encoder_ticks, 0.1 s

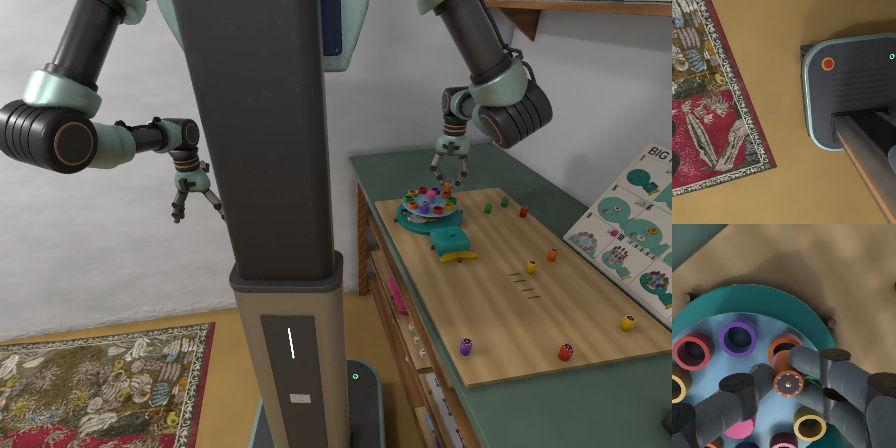R joints -15 35 102 33 -85 118, 342 -400 118, 0 0 -100, -35 -94 0, 8, tips 0 -13 145, 12 11 146, -12 13 146. L joints -48 16 127 11 -77 90, 159 281 110, 0 0 -100, -17 -99 0, 126, tips 0 75 145, 12 -74 147, -12 -74 147. Torso joints 919. Base. Camera -648 -142 608, 84 7 -54, 5 -100 -4
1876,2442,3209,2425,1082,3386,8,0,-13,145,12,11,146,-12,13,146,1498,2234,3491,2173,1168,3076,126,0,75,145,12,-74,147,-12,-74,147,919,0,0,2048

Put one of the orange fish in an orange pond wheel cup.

1880,2431,3194,2416,1090,3376,0,0,-6,142,12,6,144,-12,7,144,1498,2234,3491,2173,1168,3076,126,0,75,145,12,-74,147,-12,-74,147,919,0,0,2048
